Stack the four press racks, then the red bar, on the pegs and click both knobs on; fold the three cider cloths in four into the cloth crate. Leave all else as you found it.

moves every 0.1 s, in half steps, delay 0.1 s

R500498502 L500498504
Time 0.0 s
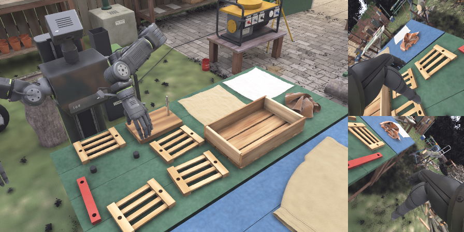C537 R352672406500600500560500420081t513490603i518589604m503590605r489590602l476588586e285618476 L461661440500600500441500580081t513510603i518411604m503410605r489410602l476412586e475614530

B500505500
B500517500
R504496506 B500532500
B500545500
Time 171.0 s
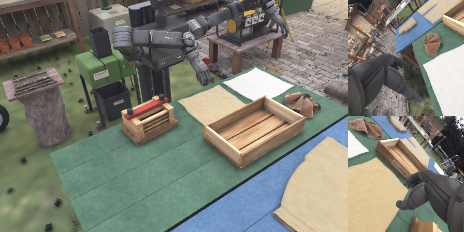C537 R525681545501600500560500420051t513509605i518572605m503572605r490573602l477572592e441618539 L633656621500600500425500567081t513510603i518411604m503410605r489410602l476412586e590643701

R448570455500518502500t500498500r500499500l499502499
R459556468500514500500m500501500l500502499
R469542476500510500500
R481524487
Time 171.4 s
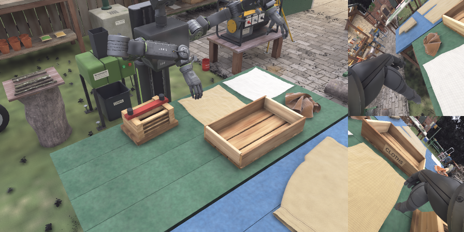C537 R518692539500600500552500415053t513507605i518572605m503572605r490572602l478571593e436624535 L633656621500600500425500567081t513510603i518411604m503410605r489410602l476412586e590643701

Rl500502499
R496502500498502500500l499502499
Rl499502499
Rl499502499
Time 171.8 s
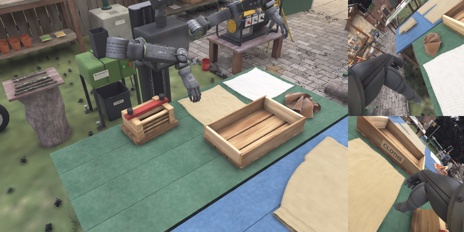C537 R517693538500600500551500414053t513507605i518572605m503572605r490572602l478570593e436625535 L633656621500600500425500567081t513510603i518411604m503410605r489410602l476412586e590643701

R498500500500500500500l500502499
L496498500
Rl500502499 L492498494496498504500
L483498481488496509500
L472496465477494519500
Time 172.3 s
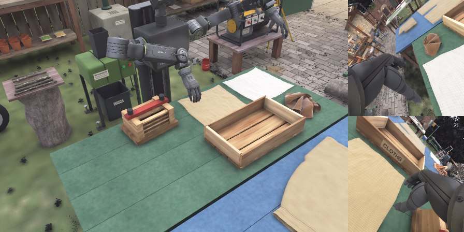C537 R517694538500600500551500414053t513507605i518572605m503572605r490572602l479568593e436625535 L632656620498600497425500566081t513510603i518411604m503410605r489410602l476412586e590643701

L458494448467490528500
Rl499503499 L445490431456484542500
L432482421449480556500
L418472412443476571500
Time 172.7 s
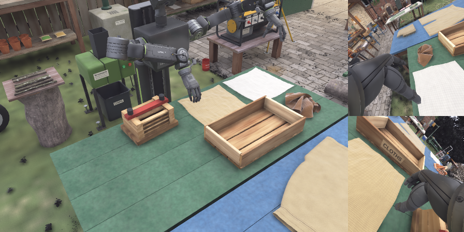C537 R517694538500600500551500414053t513507605i518572605m503572605r490572602l478568593e436625535 L623655608477594474420497560081t513510603i518411604m503410605r489410602l476412586e591643700

L410462406440470587500e502494490
Re502494504 L404448405437466605500e502492490
L406434409440460623500
L414422416443458643500
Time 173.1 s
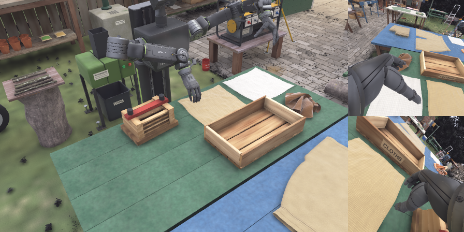C537 R517694538500600500551500414053t513507605i518572605m503572605r490572602l478568593e436624535 L606646590442553438419469549081t513510603i518411604m503410605r489410602l476412586e591642698

L428414424450456662500
L449414433459456678500
L473420443467458693500e507498482
L496434452476462705500e507496480
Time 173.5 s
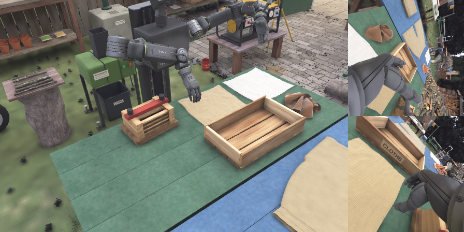C537 R517694538500600500551500414053t513507605i518572605m503572605r490572602l478568593e436624535 L596629577450472418467419548081t513510603i518411604m503410605r489410602l476412586e593642695

L518454457482464713500
L536480462487466720500
L544504462489468726500
L542526458491466728500
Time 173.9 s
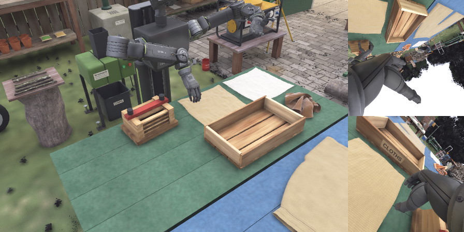C537 R517694538500600500551500414053t513507605i518572605m503572605r490572602l478568593e436624535 L604623570530449420558443558081t513510603i518411604m503410605r489410602l476412586e594641692

L526546453493464726500
L498566450498460712500e507466438
L466584454507456695500
L438598465516452673500
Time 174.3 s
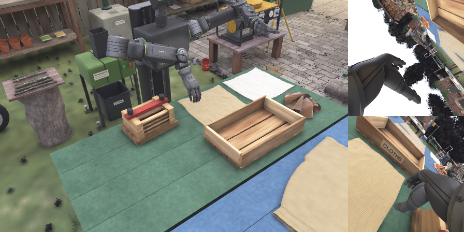C537 R517694538500600500551500414053t513507605i518572605m503572605r490572602l478568593e436624535 L608635562571524434558533574081t513510603i518411604m503410605r489410602l476412586e595636682

L419608480525450653500
L408612498532448634500
L401606515537446614500
L403596527542448594500
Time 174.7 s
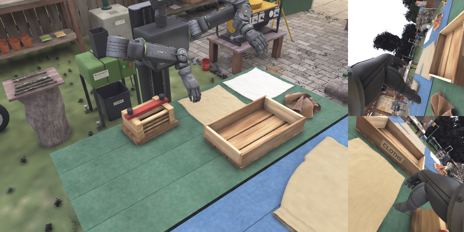C537 R517694538500600500551500414053t513507605i518572605m503572605r490572602l478568593e436624535 L592656561540583462495544590081t513510603i518411604m503410605r489410602l476412586e595631671

R498498502 L408582538540452576500e488472449
L420568540539456560500
L434552539534462546500
L448538534528472533500
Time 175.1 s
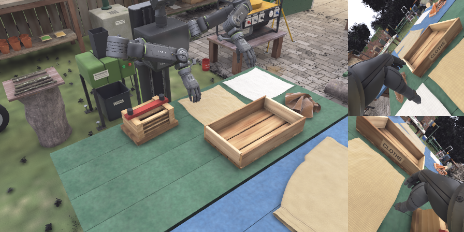C537 R517694538500600500551500414053t513507605i518572605m503572605r490572602l478568593e436624535 L577670568509599490457513590081t513510603i518411604m503410605r489410602l476412586e593627664

L463524526521482521500
L479512517512490511500
L490504508
L496500504502498502500
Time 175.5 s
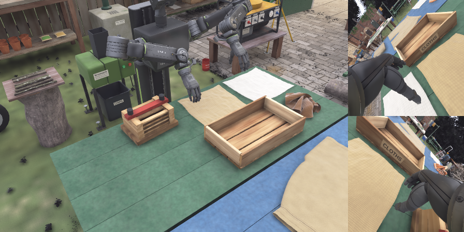C537 R517694538500600500551500414053t513507605i518572605m503572605r490572602l478568593e436624535 L572673572500600500449500586081t513510603i518411604m503410605r489410602l476412586e592626661

hold
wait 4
L500498500
hold
hold
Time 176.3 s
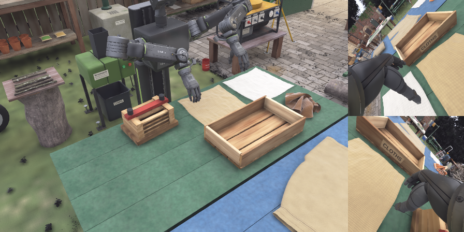C537 R517694538500600500551500414053t513507605i518572605m503572605r490572602l478568593e436624535 L572673572500600500449500586081t513510603i518411604m503410605r489410602l476412586e592626661

L500500502
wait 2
L498498502
R498502502 L498502502t500497501i500502501m500501500r500502500l500501501
R498510502 L496514500t500486503i500507502m500504500
R500518500 L492528498t500496501i500504501r500504500l500503502
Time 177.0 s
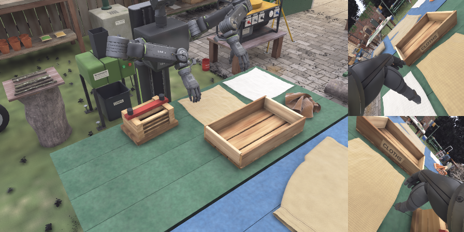C537 R517694538500600500551500414053t513507605i518572605m503572605r490572602l478568593e436625535 L572674572500600500449500586081t513509604i518412605m503411605r490411602l476413586e592626661

R500528500 L490542496t500484503i500509502m500506501r500504500
R500532500 L490552494t500502499i500500499m500501500r500501500l501500500
R498534502 L490556496t500499500i500502500m500501500r500504500l500503502
R498534502 L488558495t500487500i500507501m500504500r500506500l500505502
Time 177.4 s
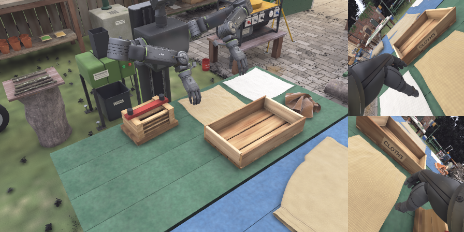C537 R517699538500600500551500414053t513507605i518572605m503572605r490572602l478568593e438627534 L571681571500600500449500586069t513499606i518419606m503416606r490414602l477415587e593629658

R500532500 L490556496t500504499i500500499m500501500r500501500l500501500e503516478
R500530500500498500500 L490556496t500502499i500502500m500504500r500504500l500503501
R500528500 L492554496t500506498i500499499m500504500r500505500l500505502
R498528502 L492554498498498498500t500496499i500503500m500509500r500508500l500508503
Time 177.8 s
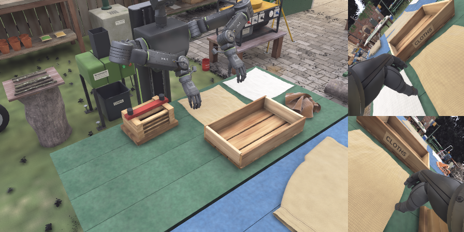C537 R517704537500600500551500414053t513507605i518572605m503572605r490572602l478568593e439630533 L570691570500600500449500586067t513499605i518421606m503418606r490419602l477418589e594632655

R498526502e512510497 L492554498t500498500m500505500r500505500
R498524502 L494554498t500496500i500503500m500505500r500505500
R498524502 L494552498500500500500t500497500i500503500m500503500r500503500
R498524502 L496552500i500503500
